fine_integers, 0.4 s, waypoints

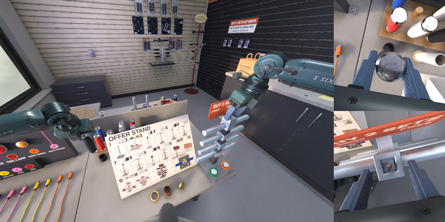R 492 -268 354, 18 9 -98, 42 -91 -1, 54. L 486 391 226, 38 16 -91, 39 -92 1, 36. Base. Head 1 34. Camera 118 1 625, 83 1 -56, 1 -100 0
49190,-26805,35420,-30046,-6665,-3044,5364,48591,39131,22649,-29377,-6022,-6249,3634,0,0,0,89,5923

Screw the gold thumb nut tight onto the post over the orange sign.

43514,-24301,35000,-28923,-10168,-2433,4964,48569,39118,22685,-29375,-6020,-6253,33,-7,-7,0,84,5923
